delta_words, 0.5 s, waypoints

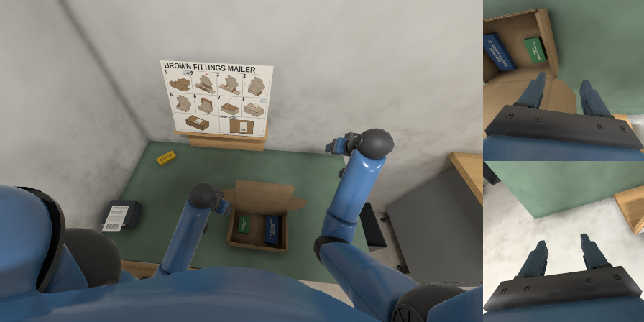R 355 529 418, 12 82 56, -98 0 22, 60. L -83 700 261, 12 97 19, -89 2 45, 63. Base. Head 8 55. Camera 875, 0 82 57, 100 0 0

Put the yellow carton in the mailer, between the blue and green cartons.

R up 1 near 1 tipaway 0 L left 139 up 29 away 44 tipaway 10 cw 15 tipright 3 B500500500 E500500
